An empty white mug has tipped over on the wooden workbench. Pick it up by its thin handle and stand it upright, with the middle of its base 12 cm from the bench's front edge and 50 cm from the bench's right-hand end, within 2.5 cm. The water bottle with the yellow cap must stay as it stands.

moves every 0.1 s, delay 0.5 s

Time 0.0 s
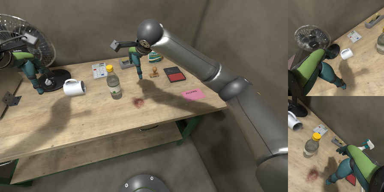C551 R489589360500600500463500593096t515488623i521606624m504606625r487607622l472604602e574577316 L405577329499600499537500407096t515512623i521394624m504394625r487393622l472396602e360568251

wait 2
Li501500500r500511501l500502501
Li502500500m501500500r500542494l502524507
Li502500500m502500500r502563467l506554496
Lr503551448l507561468
Ll505539455
Ll501511465
Ll500499483
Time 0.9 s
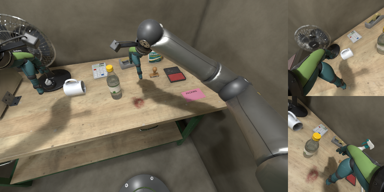C551 R489589360500600500463500593096t515488623i521606624m504606625r487607622l472604602e574577316 L405577329499600499537500407096t515512623i522395624m504394625r487400622l472398603e360568251

Li501502501r500500495
L497503504t500494501i501509501m500506500l501500497
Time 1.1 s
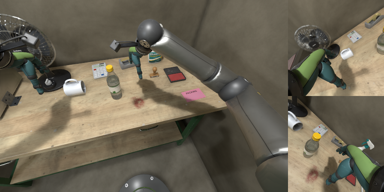C551 R489589360500600500463500593096t515488623i521606624m504606625r487607622l472604602e574577316 L405577329499600499537500407096t515512623i523395624m505394625r488449603l476437606e360568251

L491507510500501501500t500489501i500514501m500512500
L487512520500502502500t500489501i500512500m500512500
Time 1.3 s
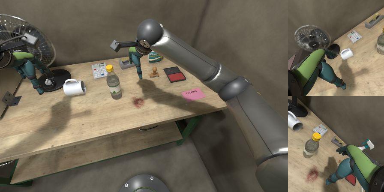C551 R489589360500600500463500593096t515488623i521606624m504606625r487607622l472604602e574577316 L405577329499600499537500407096t515512623i523394624m506394625r490460572l479462570e360568251

L484517530500502503500t500488500i500510500m500512500
L485520538500503504500t500487500i500511500m500512500
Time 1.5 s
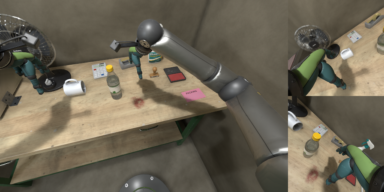C551 R489589360500600500463500593096t515488623i521606624m504606625r487607622l472604602e574577316 L405577329499600499537500407096t515512623i523394624m506394625r490460570l478461562e360568251

L489521542500504505500t500487500i500511500m500512500
L495522545501504505500t500487500i500511500m500512500
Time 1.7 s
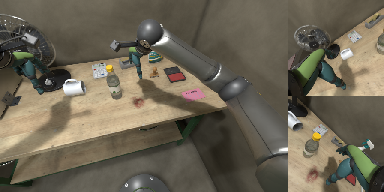C551 R489589360500600500463500593096t515488623i521606624m504606625r487607622l472604602e574577316 L404578330499600499537500407095t515509624i524401626m506397625r490460567l479461560e360568250

L501523546501504505500t500489500i500511500m500512500
L506525541501504505500t500490500i500505500m500510500
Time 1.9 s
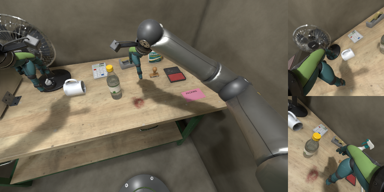C551 R489589360500600500463500593096t515488623i521606624m504606625r487607622l472604602e574577316 L400581335498600499535500406079t515501624i524409625m506406625r490460567l479461560e361570252

L509528536501503505500t500498500i500505500m501505500
L509527526501502504500t500498500m501503500
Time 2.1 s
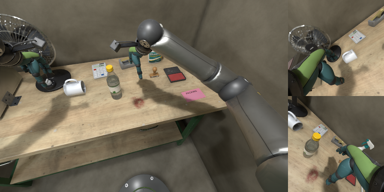C551 R489589360500600500463500593096t515488623i521606624m504606625r487607622l472604602e574577316 L397586344495600499533500406063t515493624i524416626m506413625r490460567l479461560e364573257

L506522514501502502500
L503515505t501490499i499505499m500506499r500499498l500500498
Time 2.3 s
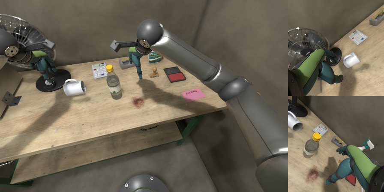C551 R489589360500600500463500593096t515488623i521606624m504606625r487607622l472604602e574577316 L396590354491600499530502405049t515486624i524423626m506421625r490460567l479461560e368576264

Lt500499500i500501500m500501500r500500499l500500499
L501501501t500499500i500499500m500499500
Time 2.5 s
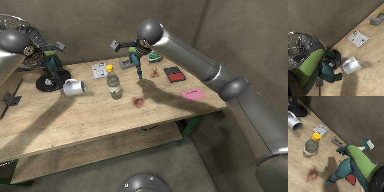C551 R489589360500600500463500593096t515488623i521606624m504606625r487607622l472604602e574577316 L398596362487599499527503404038t515480624i524427626m506427625r490460567l479461560e372579269

Lt499503500r500500501l500500501
hold
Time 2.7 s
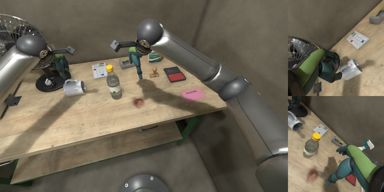C551 R489589360500600500463500593096t515488623i521606624m504606625r487607622l472604602e574577316 L399602367485599499526503403036t515480624i524429626m507428625r490460567l479461560e374582271

L499505500
L497514499e498501496
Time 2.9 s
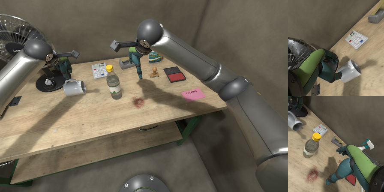C551 R489589360500600500463500593096t515488623i521606624m504606625r487607622l472604602e574577316 L400604368485599500525504403029t516475624i523431625m507431625r490460565l479461559e374582271

L496522499e497503494
L496524499i500501500m500501500
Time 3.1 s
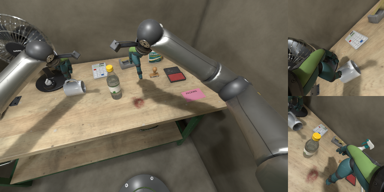C551 R489589360500600500463500593096t515488623i521606624m504606625r487607622l472604602e574577316 L400604368485599500525504403031t515477624i524430625m507430625r490460566l479461559e374582271

L497520500t500498500i500502500
L497515500t501493499i500504499m499503499r500500498l500500499
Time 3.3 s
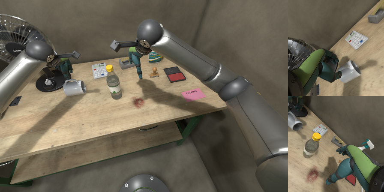C551 R489589360500600500463500593096t515488623i521606624m504606625r487607622l472604602e574577316 L400605368485599500525504403033t515477624i524429625m507429625r490460566l479461560e374583271

L498509500t500498500i500501500m500501500r499500500l501500500
Lt500495499i500503499m500503499r500500499l500500499
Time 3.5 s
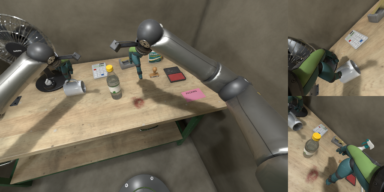C551 R489589360500600500463500593096t515488623i521606624m504606625r487607622l472604602e574577316 L399608368485599500525504403033t515478624i524429625m507429625r490460566l479461560e373583269

L500501500t500502501i500499501m500499501r500500501l500500501
Lt500500501i500502501m500502501
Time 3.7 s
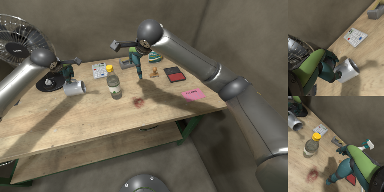C551 R489589360500600500463500593096t515488623i521606624m504606625r487607622l472604602e574577316 L398614368485599500525504403033t515478624i524430625m507429625r490460566l479461560e373585268

Lt500498501i500504501m500504501
Lt500496500i500506500m500505500
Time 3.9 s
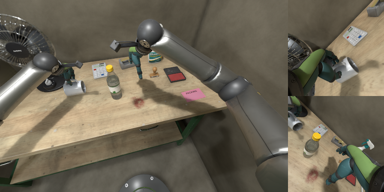C551 R489589360500600500463500593096t515488623i521606624m504606625r487607622l472604602e574577316 L398616368485599500525504403027t515474624i524432625m506431625r490460565l479461559e373585268

Lt500495500i500507500m500506500
Lt500495500i500507500m500506500
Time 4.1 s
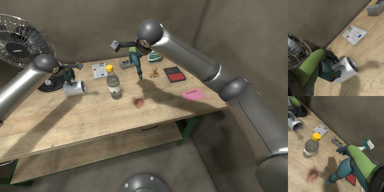C551 R489589360500600500463500593096t515488623i521606624m504606625r487607622l472604602e574577316 L397617368485599500525504403025t515473623i524433625m506432625r490460565l479461559e373586268

Li500507500m500506500
Lt500495500i500508499m500506499
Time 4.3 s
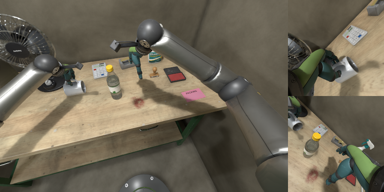C551 R489589360500600500463500593096t515488623i521606624m504606625r487607622l472604602e574577316 L397617368485599500525504403026t515474624i524433626m506432626r490460566l479461560e373586268

Lt500495500i500507499m500506499
Lt500495500m500506500
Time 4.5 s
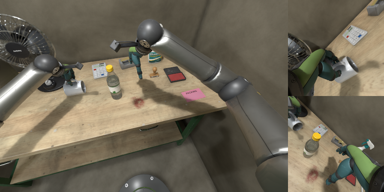C551 R489589360500600500463500593096t515488623i521606624m504606625r487607622l472604602e574577316 L397617368485599500525504403020t515471624i524437626m506436626r490460566l479461560e373586268

Lt500495500i500503500m500505500
L500499500t500499500i500501500m499500500
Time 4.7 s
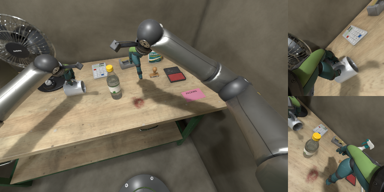C551 R489589360500600500463500593096t515488623i521606624m504606625r487607622l472604602e574577316 L398617368485599500525504403013t515468625i524441626m506440626r490460566l479461560e373586268

L500493499t500495498i499503499m500501499r500500499l500500499
L500487499t501490496i498506497m500502498r500500497l501500497
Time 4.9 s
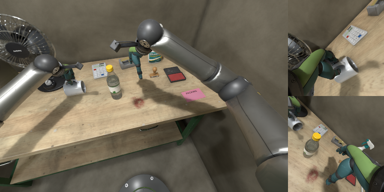C551 R489589360500600500463500593096t515488623i521606624m504606625r487607622l472604602e574577316 L398617368485599500525504403006t515466625i524446626m506443625r490460566l479461560e373586268

L500480500t501487495i498507497m500504497
L500476500m499506497r500500497l501499497
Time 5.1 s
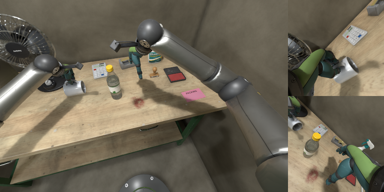C551 R489589360500600500463500593096t515488623i521606624m504606625r487607622l472604602e574577316 L398617368485599500525504403001t515463625i524448626m506447625r490460566l479461560e373586268

L500478500m499507497r500500497l501500497
L501485500i498506498m499506498r500500497
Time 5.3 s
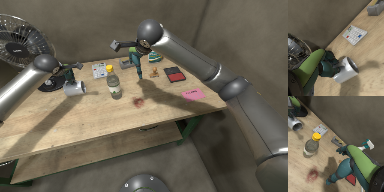C551 R489589360500600500463500593096t515488623i521606624m504606625r487607622l472604602e574577316 L398617368485599500525504403001t515463625i524448626m506448625r490460566l479461560e373585268

L501492500m500504498r500500497l500500498
Lt502490497r500500497l500500498
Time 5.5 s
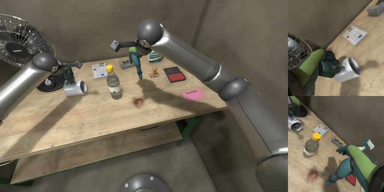C551 R489589360500600500463500593096t515488623i521606624m504606625r487607622l472604602e574577316 L398614368485599500525504403000t515461624i523450625m507447625r490460564l479461558e373584268

hold
Lr500499498l500499498
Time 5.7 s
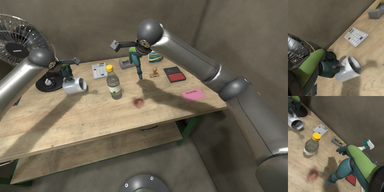C551 R489589360500600500463500593096t515488623i521606624m504606625r487607622l472604602e574577316 L397608368485599500525504403000t515460623i524450625m506448624r490460563l479460556e373583269

L501499498
L505498492500500498500
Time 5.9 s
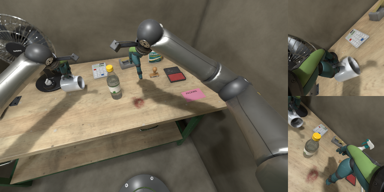C551 R489589360500600500463500593096t515488623i521606624m504606625r487607622l472604602e574577316 L398606368485599500525504403000t515460623i523450625m506449625r490460561l479461555e373582269

L510496483500500495500r499499499l500499499
L517495473501500492500
